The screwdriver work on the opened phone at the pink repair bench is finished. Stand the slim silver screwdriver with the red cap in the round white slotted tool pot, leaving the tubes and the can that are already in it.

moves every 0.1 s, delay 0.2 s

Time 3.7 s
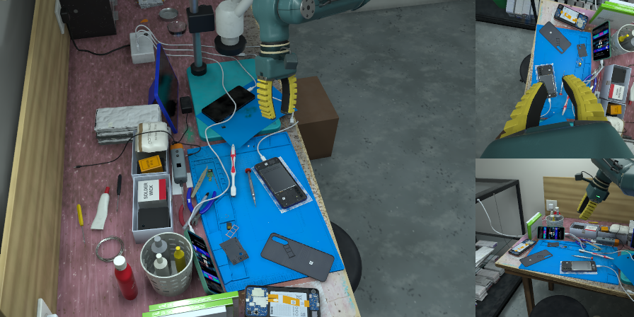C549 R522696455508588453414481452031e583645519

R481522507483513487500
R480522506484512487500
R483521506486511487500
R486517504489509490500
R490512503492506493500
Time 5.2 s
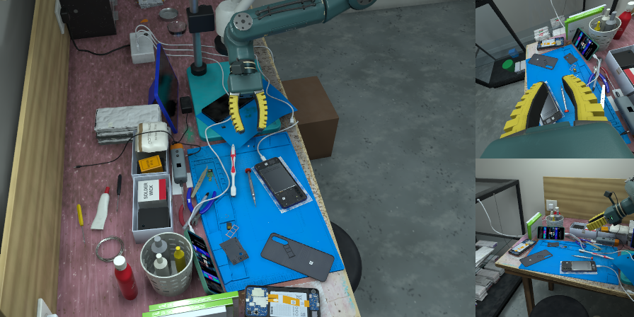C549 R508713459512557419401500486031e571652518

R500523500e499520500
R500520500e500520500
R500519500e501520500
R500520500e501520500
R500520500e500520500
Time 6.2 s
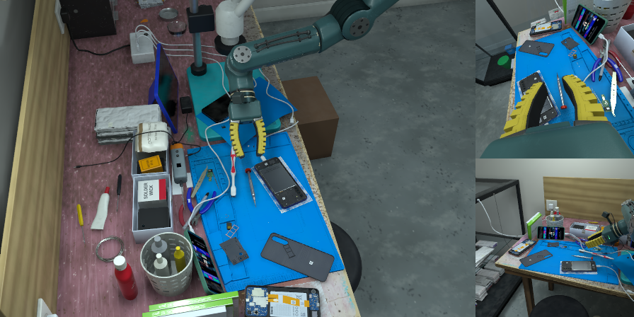C549 R508736459512557419401500486031e571674518

R500515500e502519501
R500509500e502514501
hold
hold
hold
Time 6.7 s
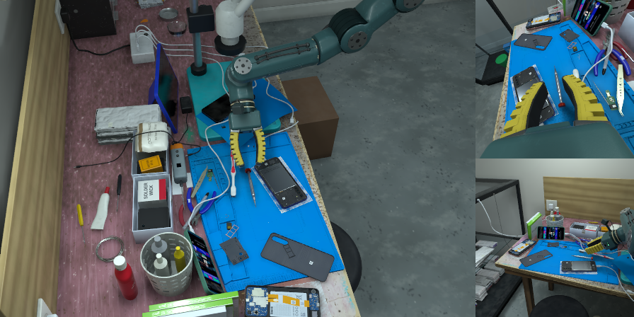C549 R508743459512557419401500486031e572684518

hold
R500504496500500500488
R501508491
R502513484
R502516479
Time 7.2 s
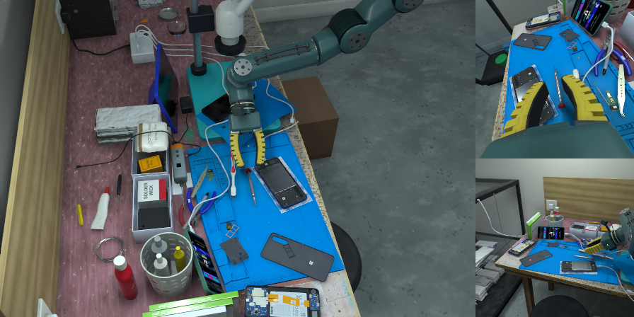C549 R508744458512557419401500486024e571684518

R502517480
R501516485
R501515493
R500513498
R500511500
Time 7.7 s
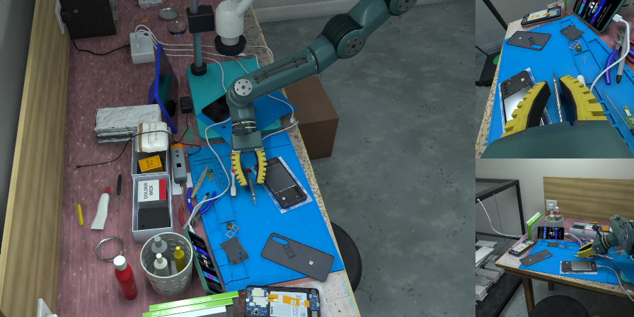C549 R509753449512557419401500486021e568685515

R500508500
hold
hold
R500503500500500500490
R500502499500500500490
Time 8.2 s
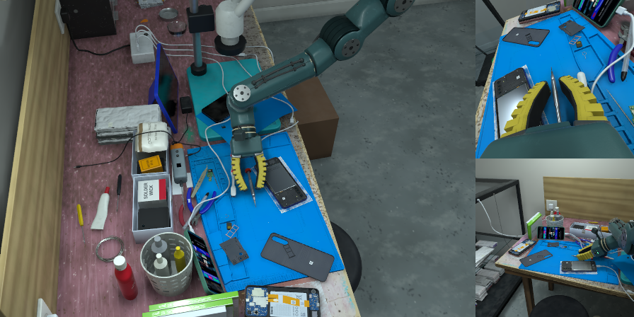C549 R509756449512557419401500486020e566686514

R500502499500500500490
R502502499500500500493
R503500494
R504498487
R505497472
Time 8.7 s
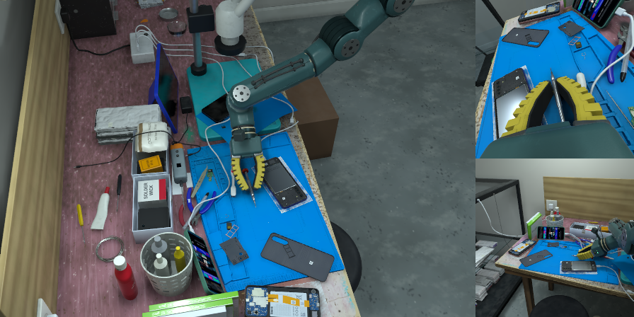C549 R508756448512557419401500486008e566686514

R505498462
R505500465
R504502476500500500520
R502502489
hold
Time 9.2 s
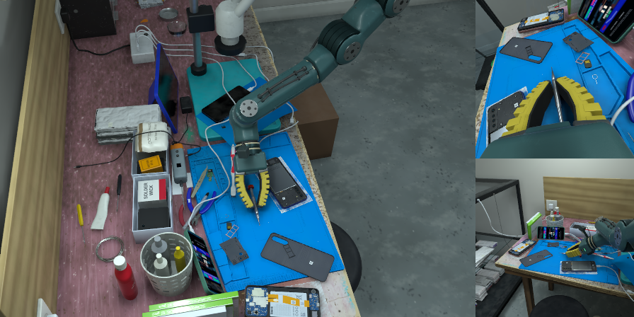C549 R511756433512557419401500485008e565686509

hold
hold
R500500500
R500499501
R499498505
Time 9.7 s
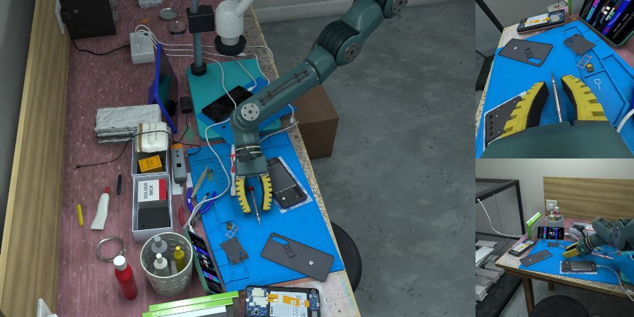C549 R511756431512557419401500486027e564686508

R498498511
R496498522
R495498531
R496499531
R497500522
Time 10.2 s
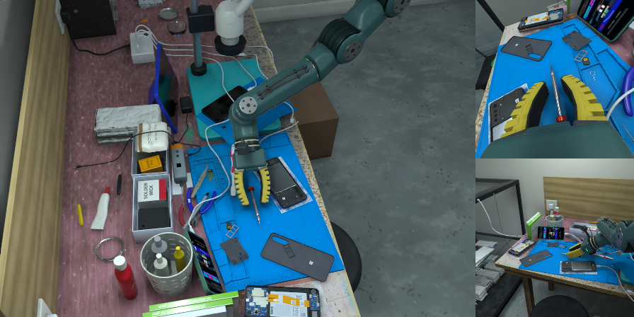C549 R510755438512557419401500486027e565686510

R498500510
R499500503
hold
hold
R499502502500499500500
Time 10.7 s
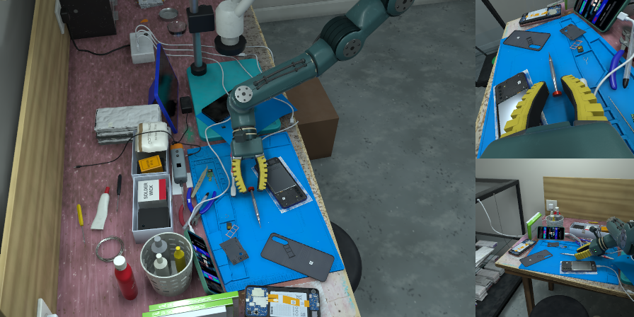C549 R509755446512557419401500486027e567686513

R499503504500497500500
R499504503
R500504501
R500503500
hold
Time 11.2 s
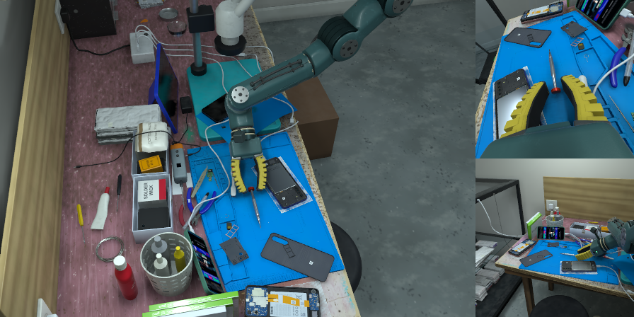C549 R509756447514557419401500483027e565686513

hold
R500503500501500500490
R500503500501500500490
R501503500500500500490
R502503501500500500490
R502503501501500500491
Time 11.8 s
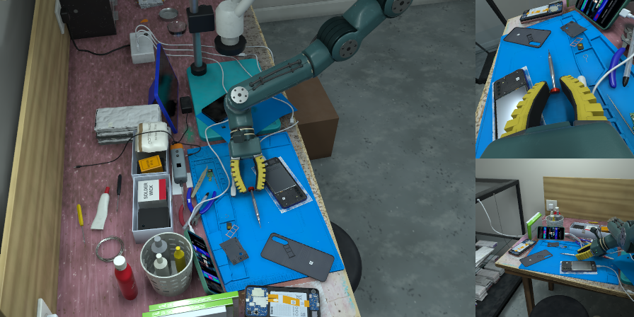C549 R508756447514557419401500483020e564686513

R502503501501500500493
R502503501500500500494
R502503500500500500494
R502503500500500500495
R502503500501500500495
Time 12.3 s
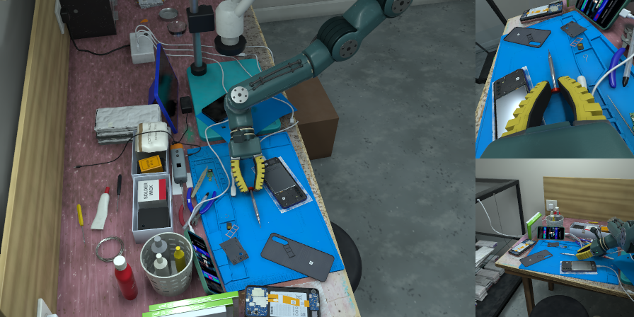C549 R508756447514557419402500483014e564686513

R502503500501500499495
hold
R502503500500500500500
hold
hold
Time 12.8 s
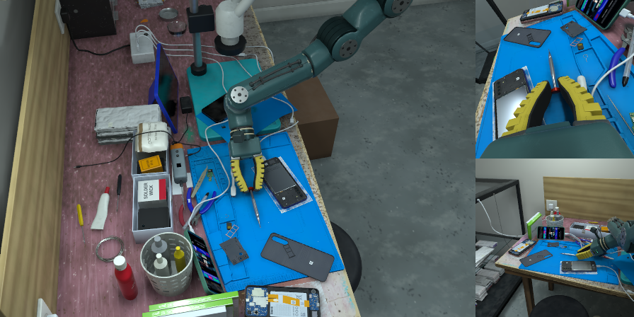C549 R508756447514557419402500483012e564686513

R502500500
R502496500
R500489498500499502500
R495481495500498507500
R492474490500497513500
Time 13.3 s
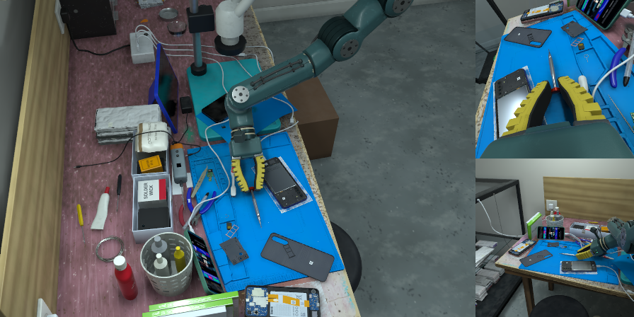C549 R509756447514557419402500483012e565686513

R490470486501495518500
R486468482502492523500
R483466480503491526500
R482465478504490528500
R482466478505490528500
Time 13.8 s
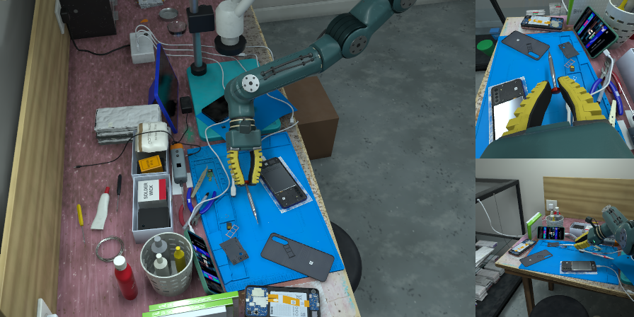C549 R504742442505562421407474474012e570684513

R482466478507489527500
R482466478508488527500
R481465477509488527500
R482468478511488525500
R482469478512487524500
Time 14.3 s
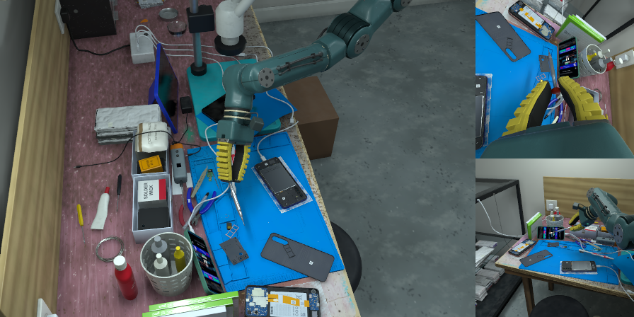C549 R494723430487568428438438453012e569681508

R482470477513486524500
R482473477514485523500
R482475477516485521500
R481477478517485520500
R481480477517484519500
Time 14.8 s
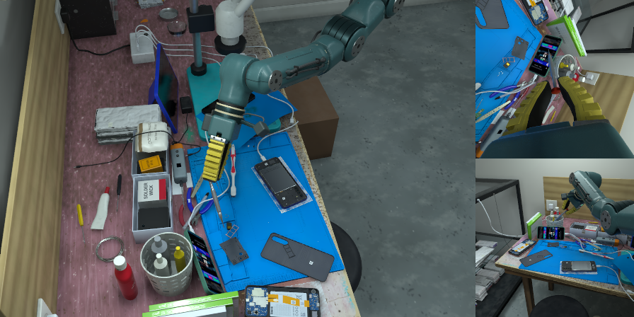C549 R484707418472574439484434427012e562674496

R481484477518483518500
R481486477518483517500
R482489477519482515500
R482493478519482513500
R483495479517484511500
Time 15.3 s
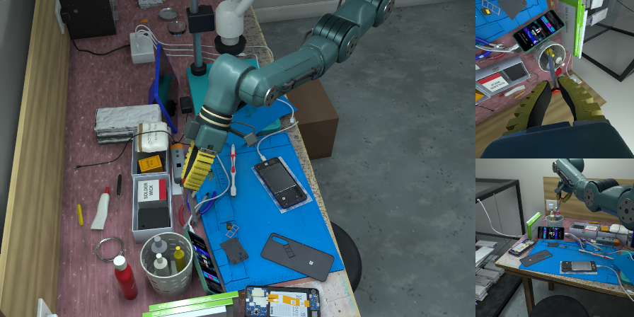C549 R474697405461580454528463411012e553662479

R486498483515487509500
R491500488510490506500
R494500493506494504500
R497501498503497502500
hold
